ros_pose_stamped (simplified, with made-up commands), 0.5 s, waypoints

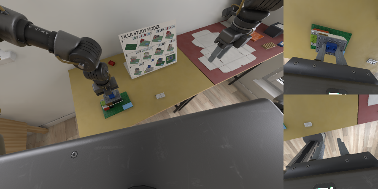R 381 -407 314, 0 1 -100, 24 -97 -1, 42. L 406 107 114, 1 0 -100, 23 -97 0, 31. Camera 111 -14 623, 45 -10 -89, -21 -98 0
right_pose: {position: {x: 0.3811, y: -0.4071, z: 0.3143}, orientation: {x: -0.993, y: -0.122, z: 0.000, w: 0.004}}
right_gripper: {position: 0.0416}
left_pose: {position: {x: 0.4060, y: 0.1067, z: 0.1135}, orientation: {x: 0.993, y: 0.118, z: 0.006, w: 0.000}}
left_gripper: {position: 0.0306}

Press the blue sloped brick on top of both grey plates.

right_pose: {position: {x: 0.3826, y: -0.4069, z: 0.3142}, orientation: {x: -0.993, y: -0.122, z: 0.001, w: 0.003}}
left_pose: {position: {x: 0.4063, y: 0.1065, z: 0.1134}, orientation: {x: 0.993, y: 0.118, z: 0.001, w: -0.001}}
left_gripper: {position: 0.0416}
